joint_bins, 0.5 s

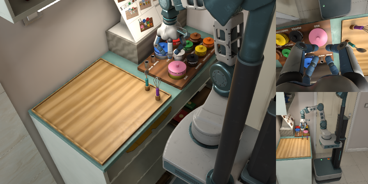R joints 83 -67 5 112 0 63 -50, 400 -255 969, 0 0 -100, 83 56 0, 38, tips 0 -29 157, 29 0 157, 0 29 157, -28 0 157. Torso joints 557. Base. Camera -188 668 1838, 46 -53 -72, -80 -60 -7

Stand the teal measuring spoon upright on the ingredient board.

86 104 110 138 130 135 207 62 128 128 128 128 128 128 128 128 128 128 128 128 128 128 128 128
